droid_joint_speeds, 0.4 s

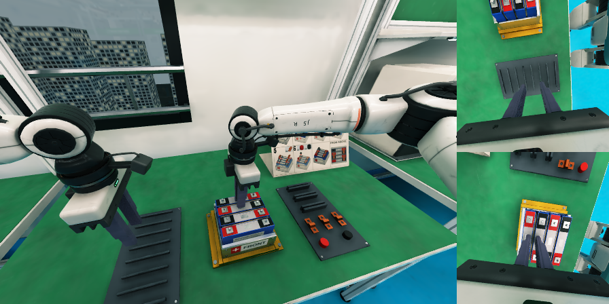R joints 105 31 -105 101 -77 81 -24, 442 -116 123, -2 0 -100, -100 -3 2, 14. L joints 109 44 -99 118 104 -87 -16, 383 162 166, 0 0 -100, -100 -2 0, 38. Torso joints 334. Base. Camera 156 -18 520, 80 -17 -58, -21 -98 0

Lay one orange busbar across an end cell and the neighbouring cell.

[0.10, 0.11, 0.08, 0.06, 0.07, 0.13, -0.24, 0.87, 0.00, 0.00, 0.00, 0.00, 0.00, 0.00, 0.00, 0.70, 0.000, 0.000, 0.000, 0.000]
